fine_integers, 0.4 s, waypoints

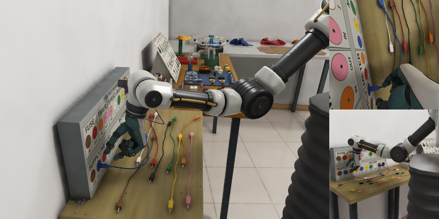R 628 -346 96, 79 9 -61, -59 -18 -78, 13, tips 14 27 124, 15 69 125, 7 42 70, -10 40 62, -22 40 58. Base. Camera 753 302 532, -37 -83 -42, -91 41 0
62805,-34629,9614,-18579,14759,-8247,1326,1411,2736,12385,1501,6898,12458,682,4228,7019,-1002,4041,6160,-2183,3960,5763,0,0,0

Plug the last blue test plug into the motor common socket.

59362,-34970,10649,-21308,12768,-7446,1167,1459,2766,12388,1501,6606,12552,609,4253,7327,-1008,3938,6460,-2135,3929,5972,6,-7,-3
